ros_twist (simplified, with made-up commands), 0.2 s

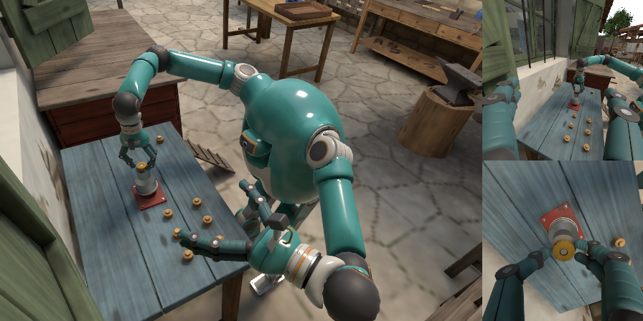R 512 -137 160, 1 1 -100, -89 45 0, 36, tips 0 -27 146, 12 26 147, -12 26 147. L 471 359 452, 35 -93 -7, -93 -36 2, 126, tips 0 75 145, 12 -74 147, -12 -74 147. Base. Camera 612 625 852, -41 -61 -68, -86 51 6

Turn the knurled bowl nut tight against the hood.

right_twist: {linear: {x: -0.001, y: 0.002, z: -0.002}, angular: {x: 0.01, y: -0.01, z: 2.12}}
right_gripper: {position: 0.035}
right_thumb: {thumb_x: 0.000, thumb_y: 0.000, thumb_z: 0.000}
right_index: {index_x: 0.000, index_y: 0.000, index_z: 0.000}
right_middle: {middle_x: 0.000, middle_y: 0.000, middle_z: 0.000}
left_twist: {linear: {x: 0.000, y: 0.000, z: 0.000}, angular: {x: 0.00, y: 0.00, z: 0.00}}
left_gripper: {position: 0.126}
left_thumb: {thumb_x: 0.000, thumb_y: 0.000, thumb_z: 0.000}
left_index: {index_x: 0.000, index_y: 0.000, index_z: 0.000}
left_middle: {middle_x: 0.000, middle_y: 0.000, middle_z: 0.000}
cmd_vel: {linear: {x: 0.000, y: 0.000}, angular: {z: 0.00}}
